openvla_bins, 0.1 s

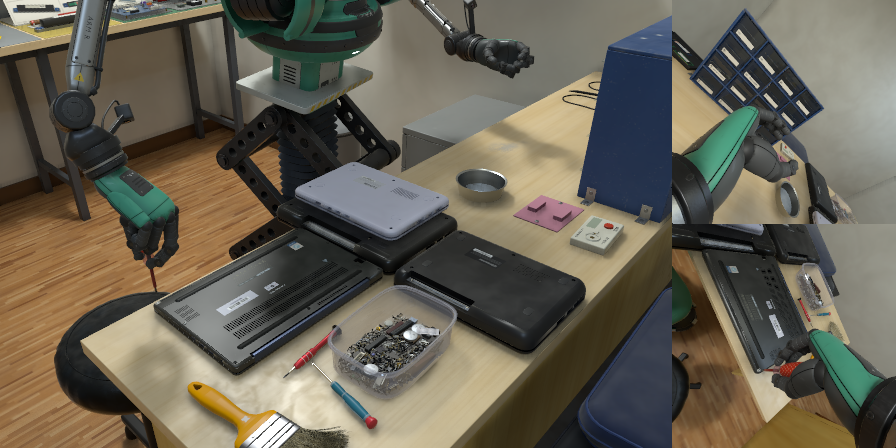R -270 45 869, -18 87 47, 96 25 -9, 10, tips 18 33 124, 25 59 125, 6 56 125, -10 43 56, -22 42 51. L 373 -357 1317, -19 52 -83, -98 -5 20, 42, tips 15 -18 124, 23 -75 126, 6 -75 125, -10 -40 66, -21 -39 60. Base. Camera 584, -2 -86 -51

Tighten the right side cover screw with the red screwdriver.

135 132 121 127 149 141 2 128 128 128 128 128 128 128 128 128 128 128 128 128 128 128 128 128 128 128 128 128 112 128 128 128 128 128 128 128 128 128 128 128 128 128 128 128 128 128 128
